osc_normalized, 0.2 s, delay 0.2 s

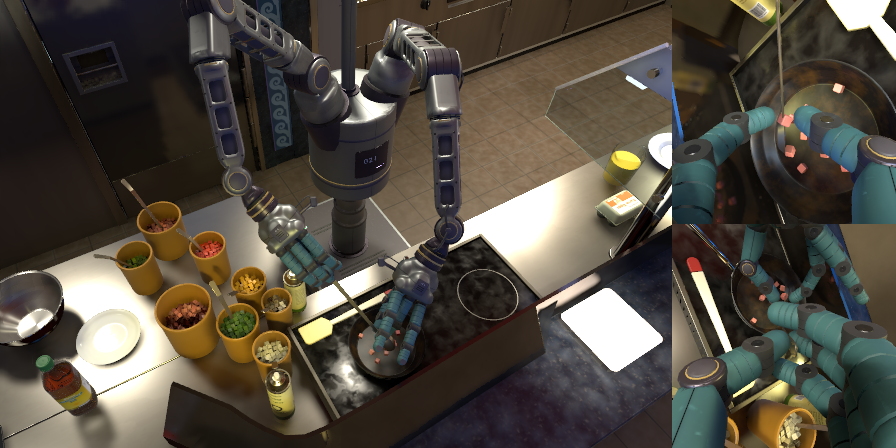R 668 -477 1188, 66 38 -65, 75 -35 56, 0, tips 0 -8 230, 37 -4 228, 0 16 236, -37 -5 228. L 824 -387 1036, 18 -70 -69, -72 38 -58, 21, tips 0 26 231, 37 -163 207, 0 -23 234, -37 -163 207. Camera 1388 -845 2359, -56 31 -77, 49 87 0

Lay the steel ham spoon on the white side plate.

[0.000, 0.000, 0.000, 0.000, 0.000, 0.000, 1.00, 0.000, 0.000, 0.000, 0.000, 0.000, 0.000, 0.000, 0.000, 0.000, 0.000, 0.000, 0.000, -0.001, -0.003, 0.000, 0.000, 0.000, 0.000, 0.80, 0.000, 0.000, 0.000, 0.000, 0.000, 0.000, 0.000, 0.009, 0.000, 0.000, 0.000, 0.000]
